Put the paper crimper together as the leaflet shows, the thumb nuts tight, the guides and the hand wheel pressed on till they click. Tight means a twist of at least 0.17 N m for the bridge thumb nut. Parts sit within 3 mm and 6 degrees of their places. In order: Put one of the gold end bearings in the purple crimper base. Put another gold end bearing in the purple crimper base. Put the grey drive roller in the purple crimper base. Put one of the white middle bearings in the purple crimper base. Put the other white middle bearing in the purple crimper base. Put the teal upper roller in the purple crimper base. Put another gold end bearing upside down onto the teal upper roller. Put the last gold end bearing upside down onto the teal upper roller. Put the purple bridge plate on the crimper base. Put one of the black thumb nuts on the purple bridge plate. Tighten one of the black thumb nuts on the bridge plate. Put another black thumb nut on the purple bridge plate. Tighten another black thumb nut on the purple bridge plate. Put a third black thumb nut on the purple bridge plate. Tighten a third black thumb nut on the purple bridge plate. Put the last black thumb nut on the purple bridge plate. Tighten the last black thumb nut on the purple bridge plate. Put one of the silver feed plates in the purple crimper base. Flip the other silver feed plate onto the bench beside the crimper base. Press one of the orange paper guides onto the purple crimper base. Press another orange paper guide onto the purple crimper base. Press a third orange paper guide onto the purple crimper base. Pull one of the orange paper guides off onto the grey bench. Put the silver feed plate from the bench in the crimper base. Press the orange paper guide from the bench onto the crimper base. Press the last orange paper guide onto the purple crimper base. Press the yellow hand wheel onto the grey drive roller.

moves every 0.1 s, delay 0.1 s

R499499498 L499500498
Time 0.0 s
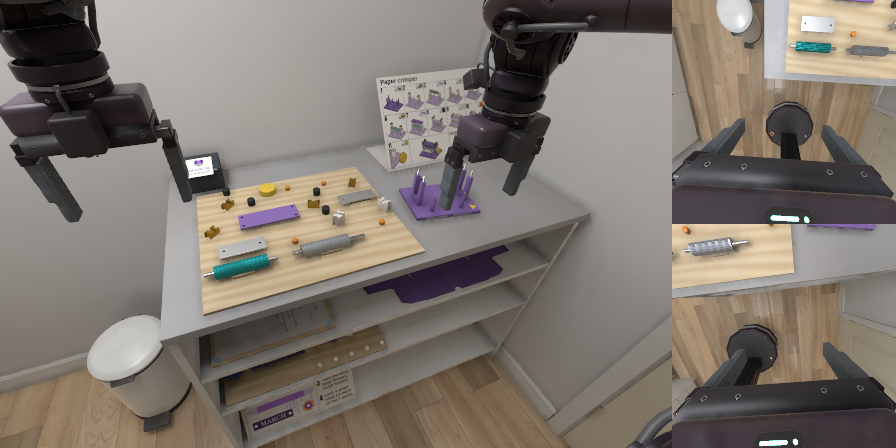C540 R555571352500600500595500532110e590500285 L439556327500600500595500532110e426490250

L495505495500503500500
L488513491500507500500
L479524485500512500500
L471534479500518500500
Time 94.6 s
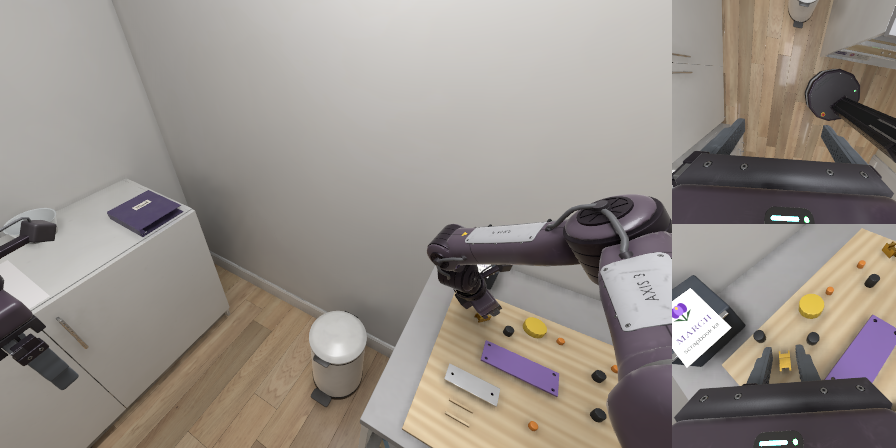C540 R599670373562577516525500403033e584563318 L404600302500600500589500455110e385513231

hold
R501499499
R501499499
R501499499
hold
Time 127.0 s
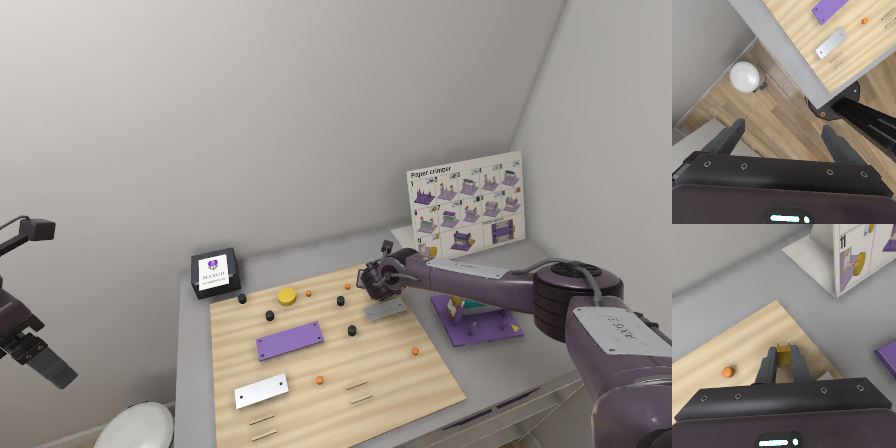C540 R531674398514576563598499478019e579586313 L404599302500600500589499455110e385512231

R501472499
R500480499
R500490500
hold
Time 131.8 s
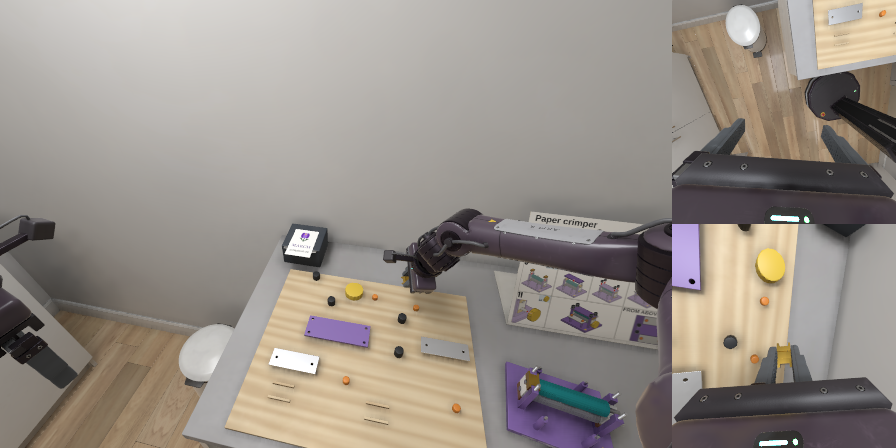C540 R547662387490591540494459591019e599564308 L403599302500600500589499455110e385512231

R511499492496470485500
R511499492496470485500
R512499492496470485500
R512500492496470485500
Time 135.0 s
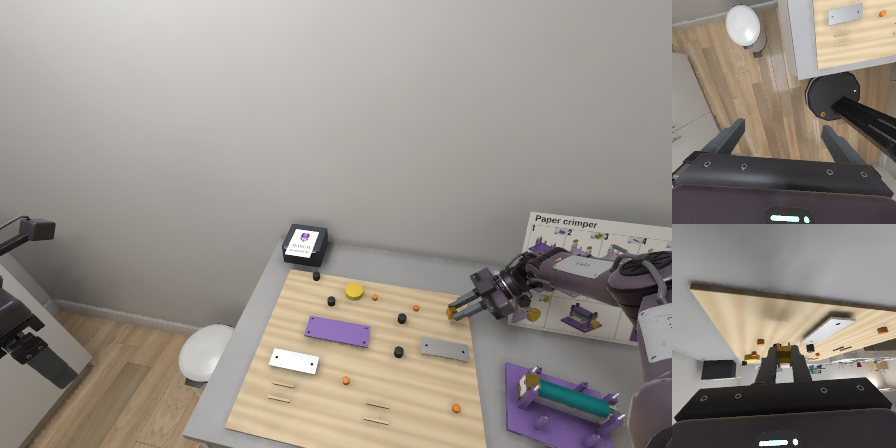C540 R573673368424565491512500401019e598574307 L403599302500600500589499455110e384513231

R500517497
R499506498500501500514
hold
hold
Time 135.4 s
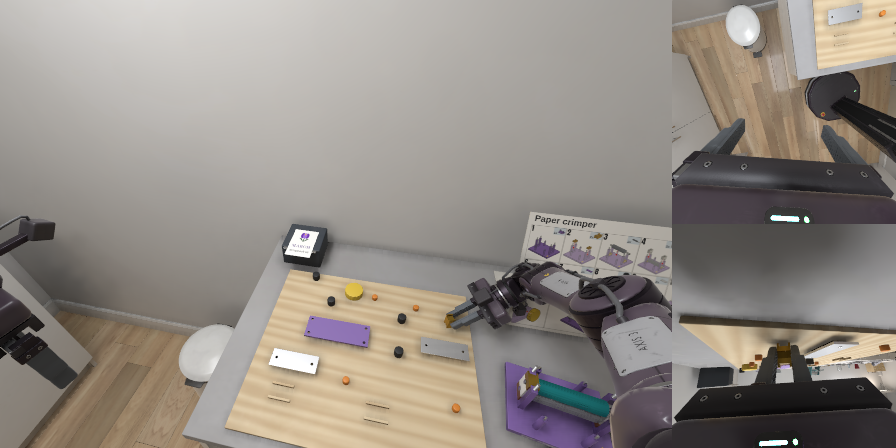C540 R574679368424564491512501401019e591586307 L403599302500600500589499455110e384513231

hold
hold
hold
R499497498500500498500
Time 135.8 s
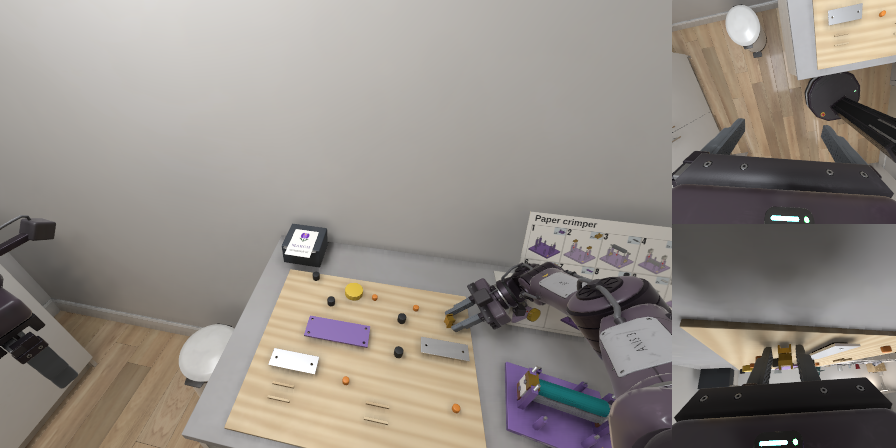C540 R574680367424564491512500401033e590586307 L403599302500600500589499455110e384513231

R498496499501500492500
R498495499502500486500
R499495498503501480500
R500496498503501475500e507457507
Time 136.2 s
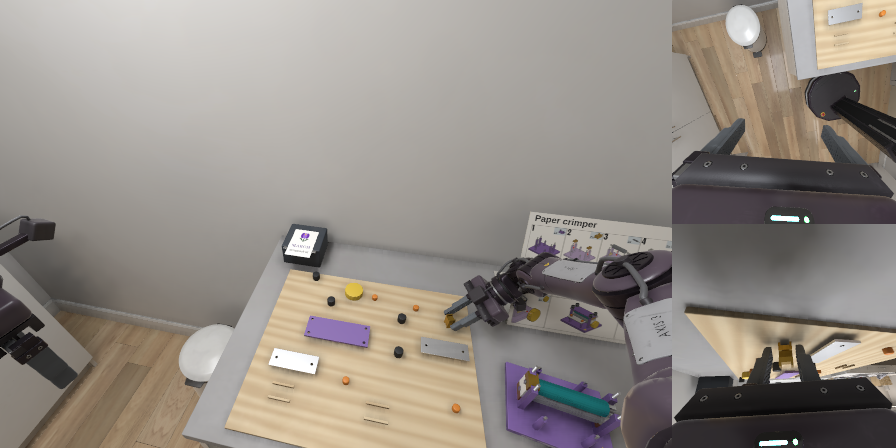C540 R573679368434575492512500401033e595576308 L403599302500600500589500455110e384513231

R500495498503500472500e502468505
R499493497503499470500e499477504
R499492498503499468500e494486506
R499493498503500468500e488495511
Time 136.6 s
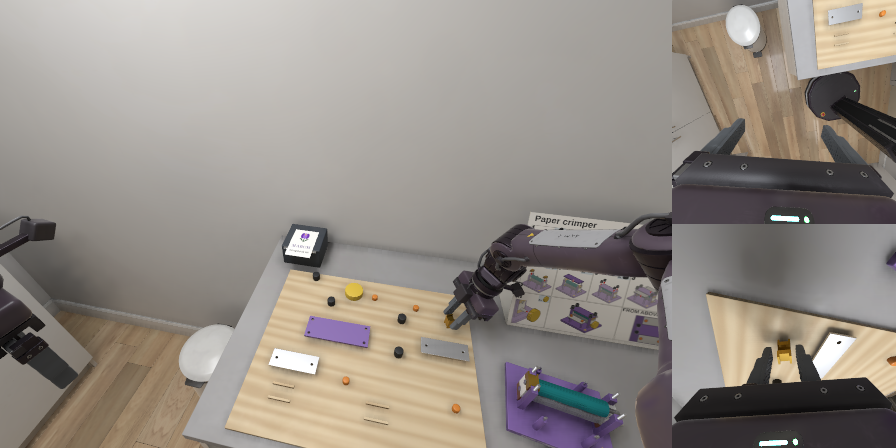C540 R573677367471596497511500401033e598561309 L403600302500600500589499455110e384513231

R498494499503500468500e478500516
R497496499504500468500e467501522
R497497499504500468500e460510523
R499497500504500468500e454521522
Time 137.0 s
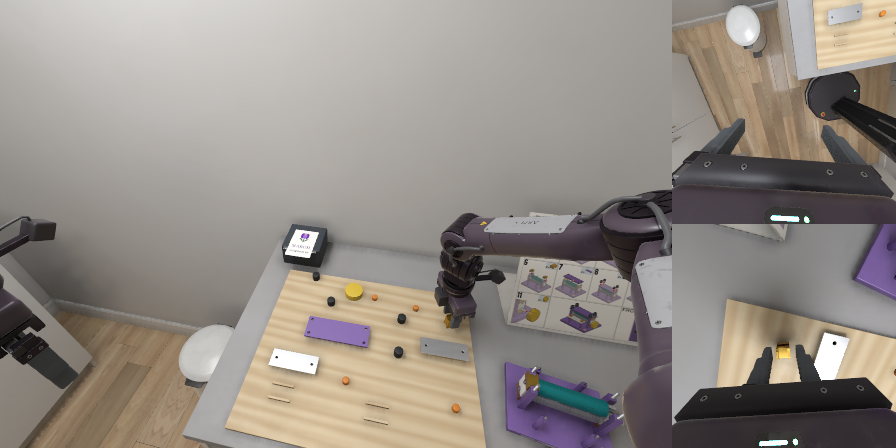C540 R573675367519598502512500401033e591559315 L403600302500600500589500455110e384513231

R499498498503500469500
R499497498503500470500
R498497498503501475500
R497499497503501482500
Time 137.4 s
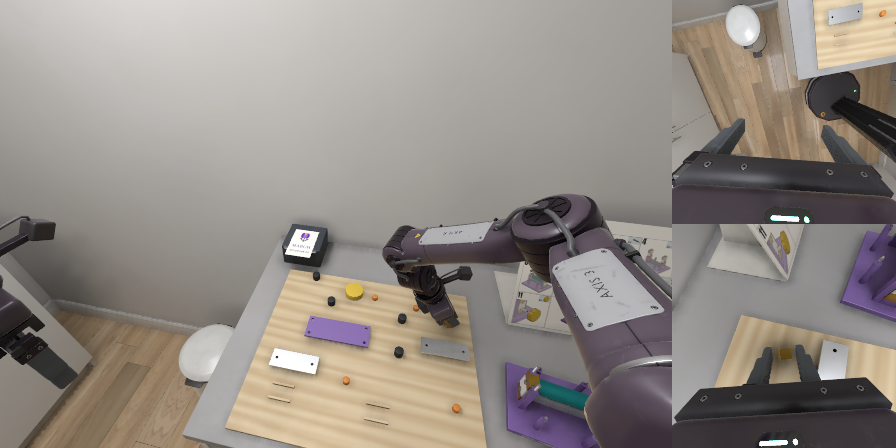C540 R574673367560579507512500401033e571566323 L404599302500600500589499455110e385513231

R498500497502500490500
R499500498501500496500
hold
hold
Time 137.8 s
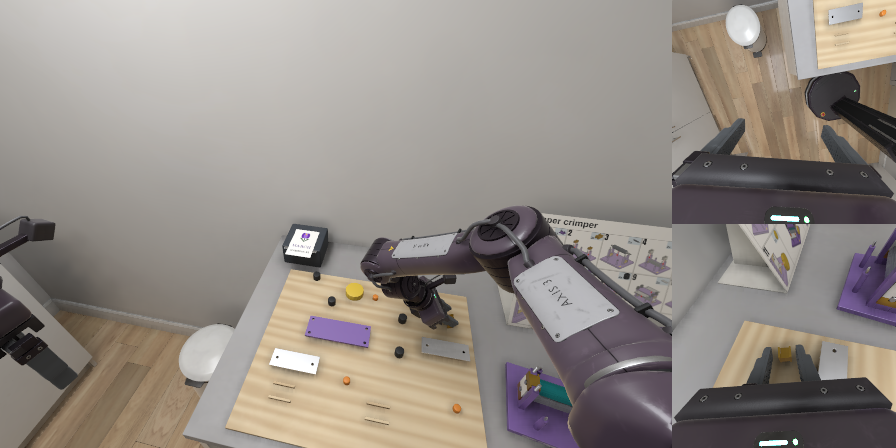C540 R573673367570570509512500401033e559571324 L404599302500600500589499455110e385513231

hold
hold
hold
hold
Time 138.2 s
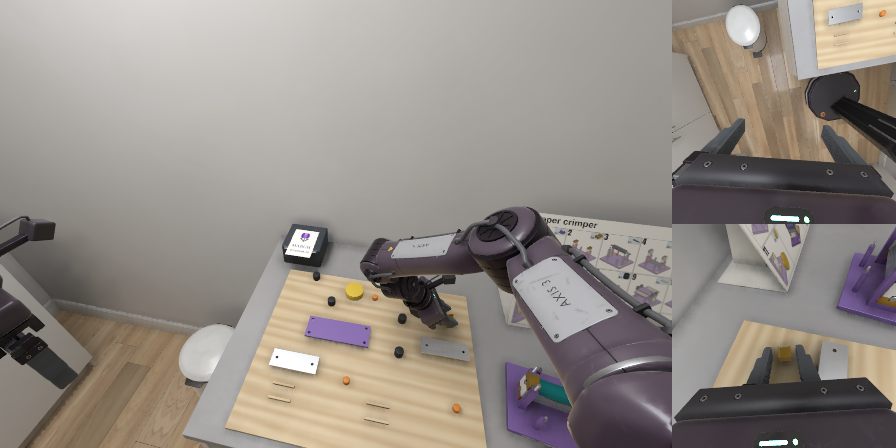C540 R573673367570571509512500401033e559572324 L404599302500600500589499455110e385513231

hold
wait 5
R500503498
R501507498499500500477
R501505498
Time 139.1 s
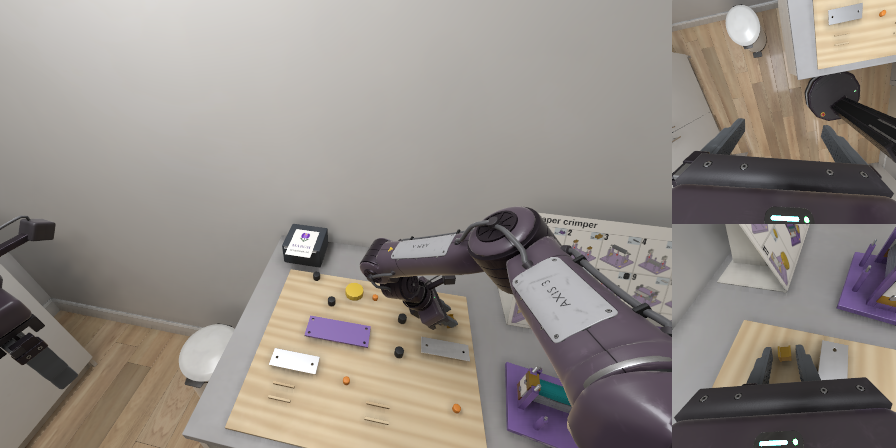C540 R573674367570571509512500401033e559572324 L404599302500600500589499455110e385513231

hold
hold
R501499499
hold
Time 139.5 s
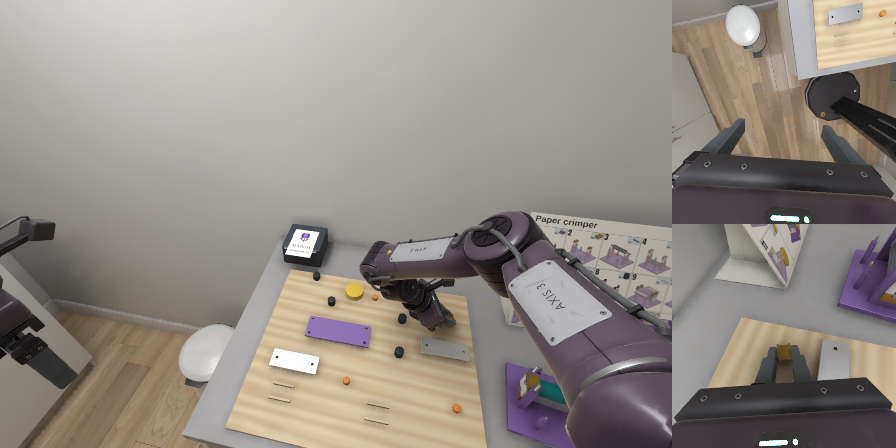C540 R573676367570571508512499401019e558573323 L404599302500600500589499455110e385513231

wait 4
R501499499
hold
hold
R502488503500496500500
R502478509500490500500
R502473519500481500500
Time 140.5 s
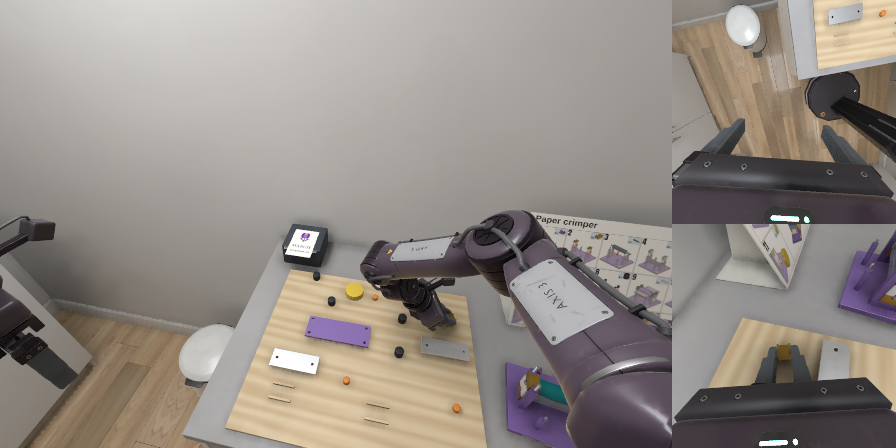C540 R574674368570571510514499401019e559572324 L404599302501600500589499455110e385513231

R503471526500473500500
R502466526501472500500
R501461520501477500500e533470492
R500452512500487500500e531475489
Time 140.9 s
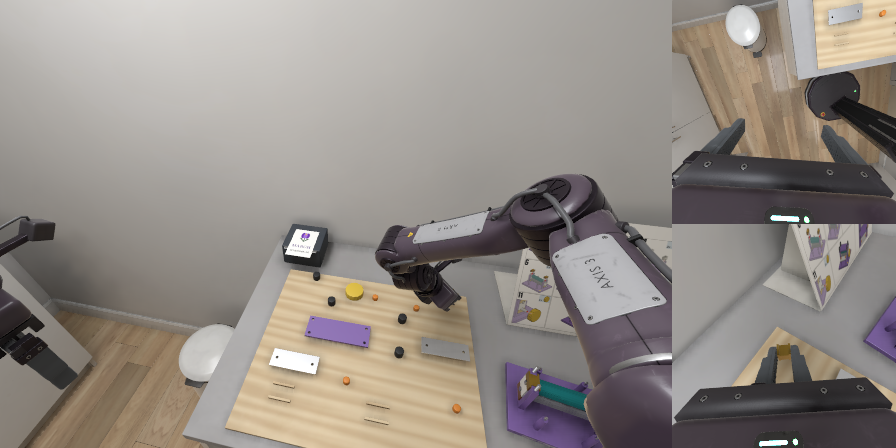C540 R574661378562571534548500412019e571558323 L404599302501600500589499455110e385513230

R502447505500497501500
R507462499499509507500
R512483494498518514500e515491492
R515495493498522519500e517495491
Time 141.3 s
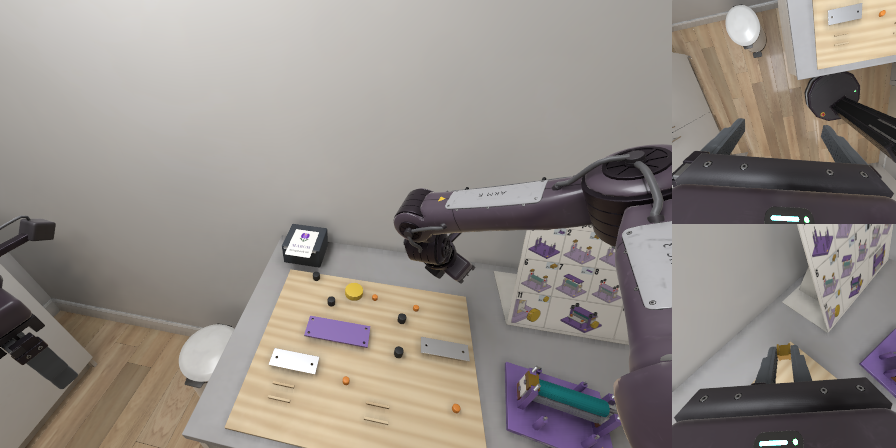C540 R575642382556574537553502415019e583547319 L404599302500600500589499455110e385513231

R516500493498524521500
R516502493497525521500
R516502493497525521500
R514501493498524521500
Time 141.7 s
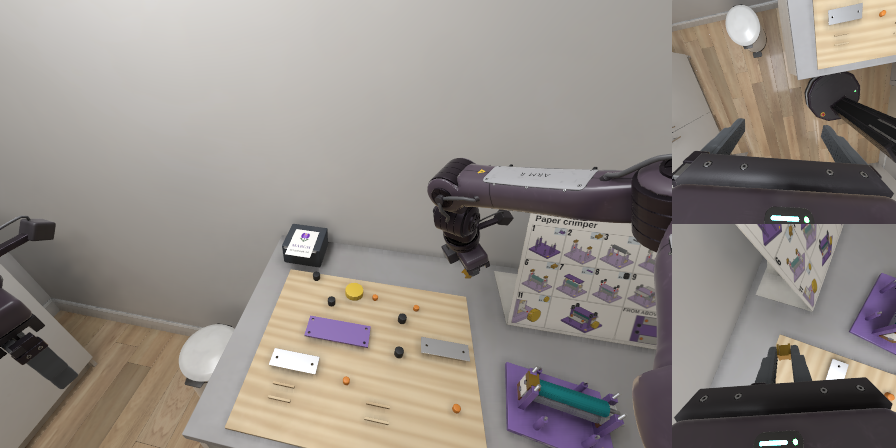C540 R582641379541590516518509402019e592547314 L404599302500600500589499455110e384513231

R513500493498524520500
R513500494498523520500
R511499495498521518500
R508499496499516513500
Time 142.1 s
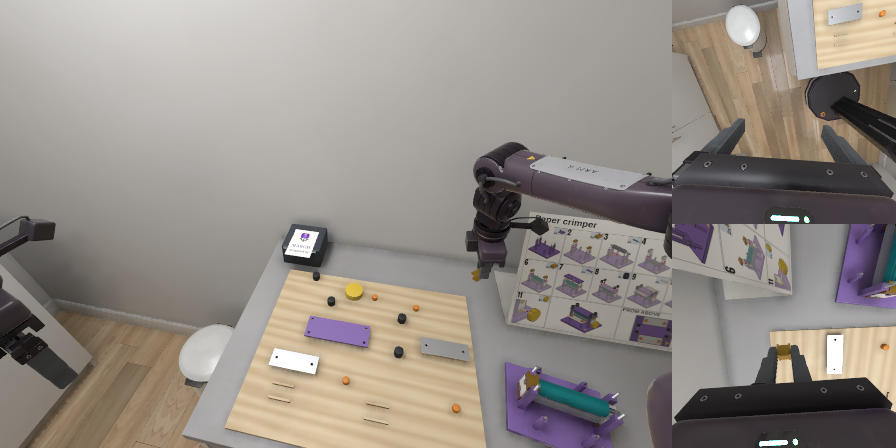C540 R588642377514599502479505402019e600549308 L403599302500600500589499455110e384513231

R505499497499510509500
R502499498500505504500
hold
R499498498500500500500
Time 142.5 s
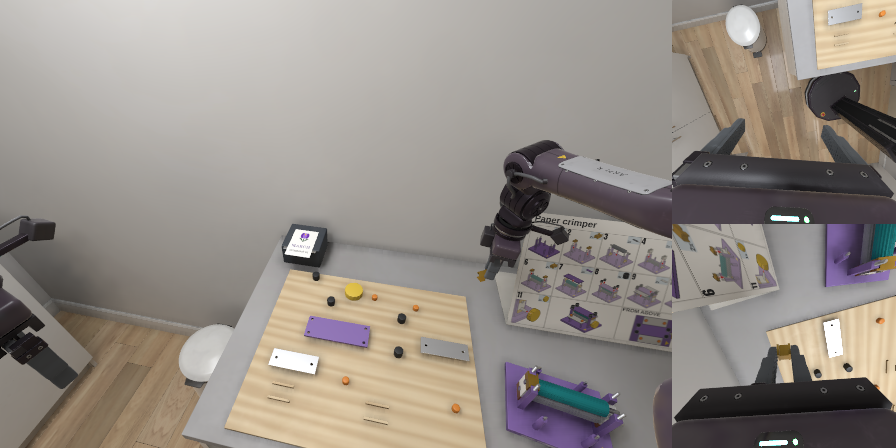C540 R591642376500600500462500408019e602551306 L403599302500600500589500455110e384513231

R499498498
hold
hold
hold
hold
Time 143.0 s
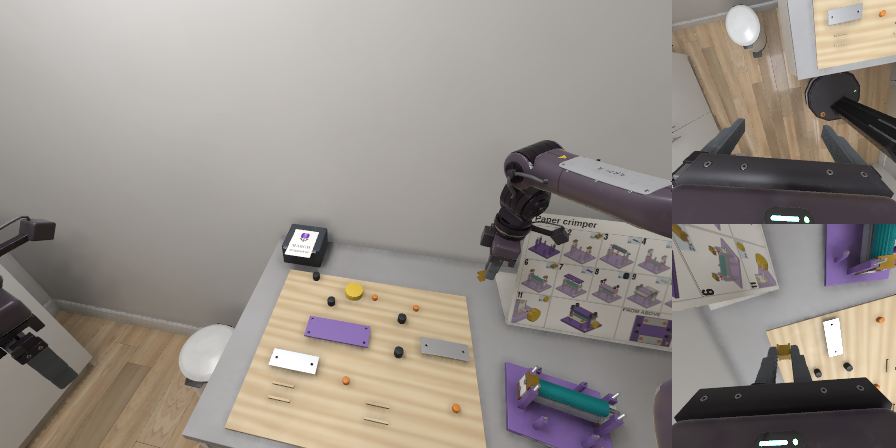C540 R591642376499600500462499408019e602551306 L403599302500600500589499455110e384513231

R498499498
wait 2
R499498498
hold
B501502496
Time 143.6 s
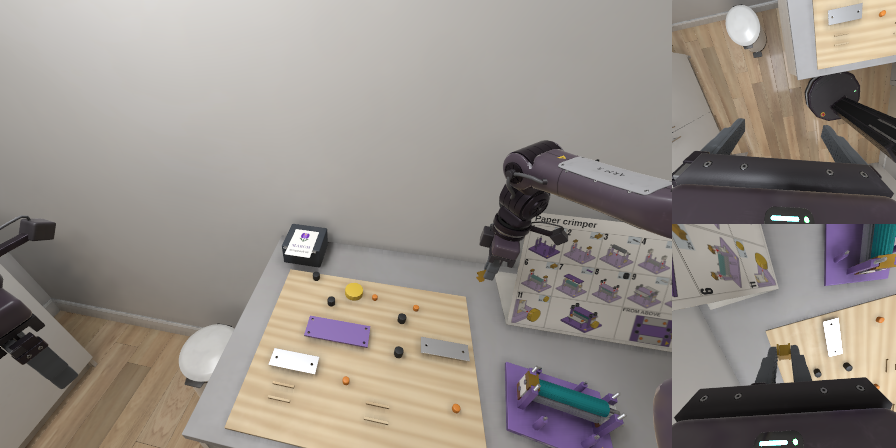C540 R590642376499600500462499408019e602551306 L403599302500600500589499455110e384513231

B502508486
B504517472
B507526458
B510533447
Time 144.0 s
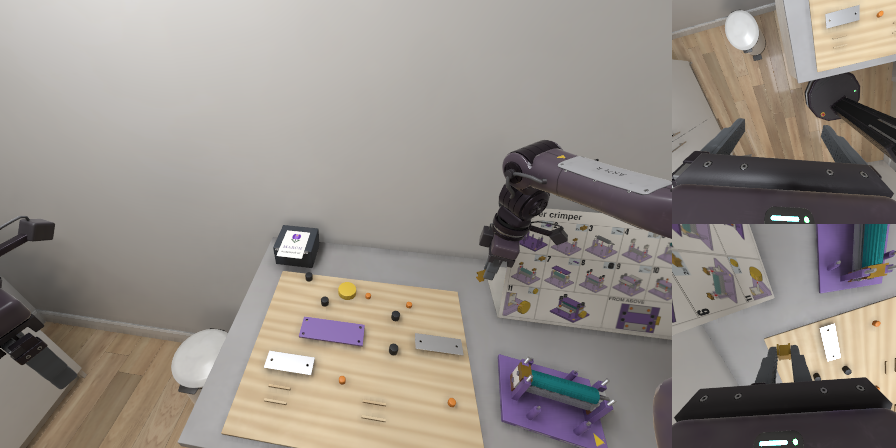C540 R589643376499600499462499408019e601551308 L403599302500600500589500455110e384513229

B512538438
B513541432
B514543428
B514542429
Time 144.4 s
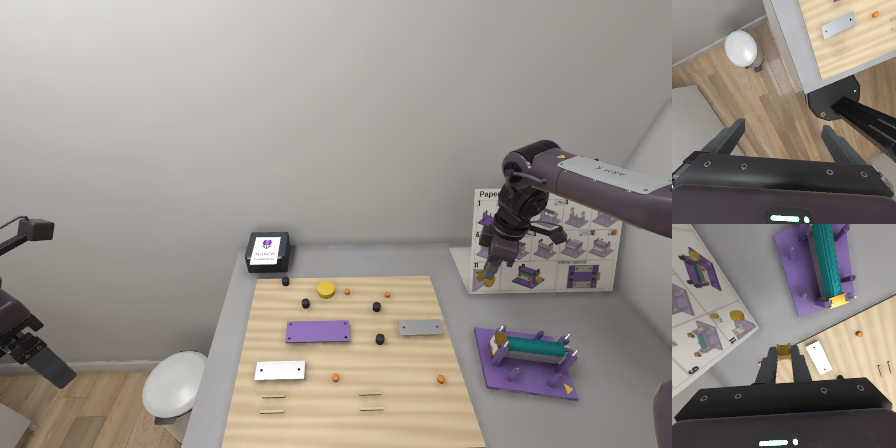C540 R590642376500600500462500408019e602551310 L403600302501600500589499455110e387513228

B513539433
B511535440
B509530450
B506523462
